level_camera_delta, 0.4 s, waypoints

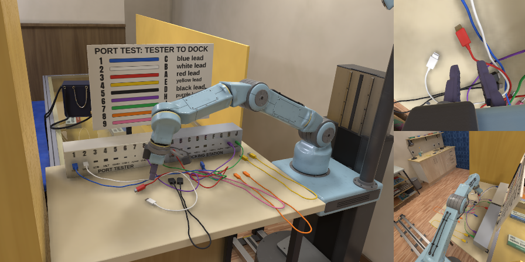R -115 535 938, -21 98 -1, -8 -1 100, 25. Base. Camera 599, 2 38 93, 100 -5 0

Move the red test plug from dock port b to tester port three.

R473526500500468496500 B500500500
